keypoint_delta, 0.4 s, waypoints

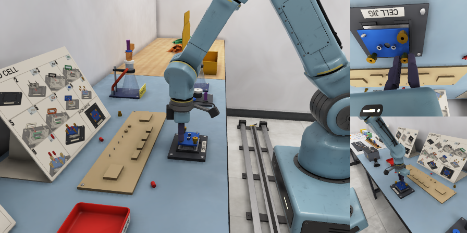R 21 399 770, 0 100 -1, 3 -1 -100, 15. Base. Camera 459, 0 40 92, 100 -1 0

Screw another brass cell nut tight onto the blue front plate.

R494501503521500482479500520 B500500500
